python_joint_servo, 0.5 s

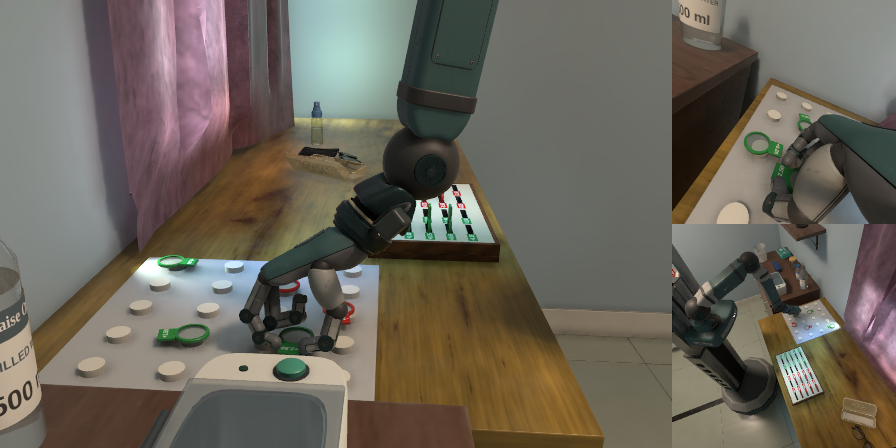R joints -43 64 106 -31 29, 448 399 16, -10 30 -95, 94 34 0, 9, tips 18 30 107, 18 63 108, 7 44 64. Torso joints 714. Base. Camera 85 833 354, 54 -77 -33, -82 -58 0
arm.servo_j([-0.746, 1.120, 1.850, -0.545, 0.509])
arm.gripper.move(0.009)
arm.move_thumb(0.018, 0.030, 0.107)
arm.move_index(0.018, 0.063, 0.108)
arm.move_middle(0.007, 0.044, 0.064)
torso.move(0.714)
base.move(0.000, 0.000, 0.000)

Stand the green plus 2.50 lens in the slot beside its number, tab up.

arm.servo_j([-0.745, 1.050, 1.894, -0.519, 0.508])
arm.gripper.move(0.000)
arm.move_thumb(0.017, 0.032, 0.105)
arm.move_index(0.019, 0.058, 0.106)
arm.move_middle(0.007, 0.045, 0.063)
